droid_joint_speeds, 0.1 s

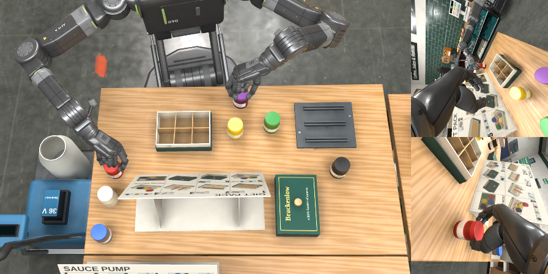R joints 76 68 -58 103 87 -57 -47, 565 -315 74, 44 -18 -88, 38 93 0, 48, tips 15 15 124, 24 78 125, 6 78 125, -10 40 66, -21 39 59. L joints 94 48 -47 104 110 -80 -53, 481 130 251, 45 -21 -87, 26 96 -9, 24, tips 15 -27 124, 23 -66 126, 6 -66 125, -10 -41 66, -21 -39 59. Torso joints 186. Base. Camera 1119 -21 1530, -38 1 -93, 16 99 -5

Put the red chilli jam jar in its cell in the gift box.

[0.00, 0.00, 0.00, 0.00, 0.00, 0.00, 0.00, 0.67, 0.000, -0.045, 0.000, 0.000, -0.014, 0.000, 0.000, 0.018, 0.000, 0.000, 0.000, 0.000, 0.000, 0.000, 0.000, 0.00, 0.00, 0.00, 0.00, 0.00, 0.00, 0.00, 0.75, 0.000, 0.000, 0.000, 0.000, 0.000, 0.000, 0.000, 0.000, 0.000, 0.000, 0.000, 0.000, 0.000, 0.000, 0.000, 0.000, 0.000, 0.000, 0.00]
